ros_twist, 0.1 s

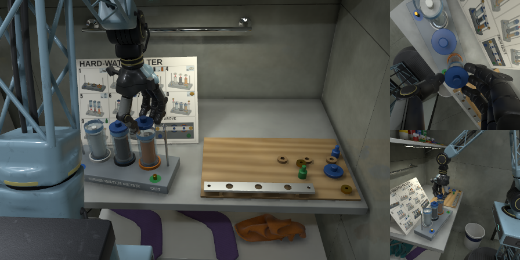R 599 -24 203, 3 -3 -100, 84 -55 4, 52, tips 0 -35 175, 30 29 177, 0 40 179, -30 28 177. Base. Camera -258 -245 780, 81 7 -58, 6 -100 -3

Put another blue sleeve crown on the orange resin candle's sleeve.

twist: {linear: {x: -0.001, y: 0.000, z: -0.027}, angular: {x: 0.00, y: 0.00, z: 0.00}}
gripper: {position: 0.037}
thumb: {thumb_x: 0.000, thumb_y: 0.000, thumb_z: 0.000}
index: {index_x: 0.000, index_y: 0.000, index_z: 0.000}
middle: {middle_x: 0.000, middle_y: 0.000, middle_z: 0.000}
ring: {ring_x: 0.000, ring_y: 0.000, ring_z: 0.000}
cmd_vel: {linear: {x: 0.000, y: 0.000}, angular: {z: 0.00}}
